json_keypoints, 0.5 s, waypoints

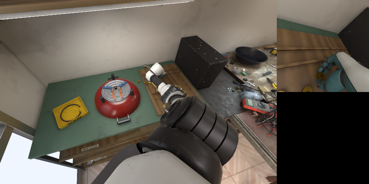R 359 -720 26, 0 0 -100, 18 -98 0, 17, tips 16 31 124, 24 63 125, 6 64 125, -10 40 60, -21 40 54. Base. Head -51 51. Camera 39 -66 732, 40 -49 -78, -78 -63 0
{"arm": {"points": [358.7, -720.1, 146.4, 355.7, -701.5, 26.5, 362.4, -738.3, 26.4], "thumb": [15.5, 31.1, 123.7], "index": [23.6, 63.4, 125.2], "middle": [6.2, 63.6, 125.1], "ring": [-9.7, 40.0, 59.8], "little": [-21.1, 40.0, 53.9]}, "base": [0.0, 0.0, 0.000], "head": [-0.890, 0.888]}

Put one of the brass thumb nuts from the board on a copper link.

{"arm": {"points": [359.4, -718.8, 159.3, 357.0, -707.7, 39.3, 361.4, -729.7, 39.3], "thumb": [15.6, 40.7, 121.4], "index": [22.5, 59.7, 124.2], "middle": [6.2, 58.4, 123.2], "ring": [-9.7, 41.0, 57.3], "little": [-21.2, 41.0, 51.5]}, "base": [0.1, -0.2, 0.000]}
